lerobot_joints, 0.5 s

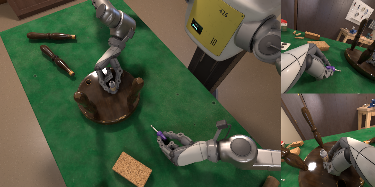R joints 68 56 -58 123 -138 56 -61, 574 3 43, 14 76 -64, 99 -17 1, 3, tips 17 40 132, 18 69 135, 7 48 68, -11 46 60. L joints 35 97 -62 127 -14 -2 161, 528 252 24, 9 -81 -59, -99 -11 0, 2, tips 16 -38 134, 17 -63 136, 7 -48 70, -11 -46 62. Torso joints 579. Camera 698 327 640, -29 -37 -88, -83 56 4
{"right_j1.pos": 67.7, "right_j2.pos": 55.9, "right_j3.pos": -57.6, "right_j4.pos": 123.2, "right_j5.pos": -138.3, "right_j6.pos": 56.2, "right_j7.pos": -61.1, "right_grip.pos": 3, "right_thumb_x.pos": 17.0, "right_thumb_y.pos": 39.9, "right_thumb_z.pos": 131.6, "right_index_x.pos": 18.2, "right_index_y.pos": 69.3, "right_index_z.pos": 135.0, "right_middle_x.pos": 7.4, "right_middle_y.pos": 48.4, "right_middle_z.pos": 67.8, "right_ring_x.pos": -10.9, "right_ring_y.pos": 46.4, "right_ring_z.pos": 60.1, "left_j1.pos": 35.1, "left_j2.pos": 96.9, "left_j3.pos": -62.4, "left_j4.pos": 127.1, "left_j5.pos": -13.8, "left_j6.pos": -2.4, "left_j7.pos": 160.7, "left_grip.pos": 2, "left_thumb_x.pos": 16.4, "left_thumb_y.pos": -37.6, "left_thumb_z.pos": 134.2, "left_index_x.pos": 17.1, "left_index_y.pos": -62.8, "left_index_z.pos": 135.6, "left_middle_x.pos": 7.2, "left_middle_y.pos": -48.3, "left_middle_z.pos": 69.6, "left_ring_x.pos": -10.7, "left_ring_y.pos": -45.7, "left_ring_z.pos": 61.9, "t1.pos": 579.1}

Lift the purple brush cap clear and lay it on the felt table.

{"right_j1.pos": 67.3, "right_j2.pos": 55.2, "right_j3.pos": -58.3, "right_j4.pos": 122.7, "right_j5.pos": -138.6, "right_j6.pos": 56.3, "right_j7.pos": -61.2, "right_grip.pos": 0, "right_thumb_x.pos": 21.8, "right_thumb_y.pos": 77.8, "right_thumb_z.pos": 111.1, "right_index_x.pos": 26.4, "right_index_y.pos": 23.5, "right_index_z.pos": 108.9, "right_middle_x.pos": 7.4, "right_middle_y.pos": 48.4, "right_middle_z.pos": 67.7, "right_ring_x.pos": -10.8, "right_ring_y.pos": 45.6, "right_ring_z.pos": 60.7, "left_j1.pos": 33.3, "left_j2.pos": 96.1, "left_j3.pos": -61.1, "left_j4.pos": 126.3, "left_j5.pos": -14.1, "left_j6.pos": -2.1, "left_j7.pos": 160.2, "left_grip.pos": 0, "left_thumb_x.pos": 16.4, "left_thumb_y.pos": -43.7, "left_thumb_z.pos": 132.2, "left_index_x.pos": 18.0, "left_index_y.pos": -56.7, "left_index_z.pos": 133.7, "left_middle_x.pos": 7.2, "left_middle_y.pos": -48.3, "left_middle_z.pos": 70.4, "left_ring_x.pos": -10.7, "left_ring_y.pos": -45.6, "left_ring_z.pos": 63.4, "t1.pos": 578.3}
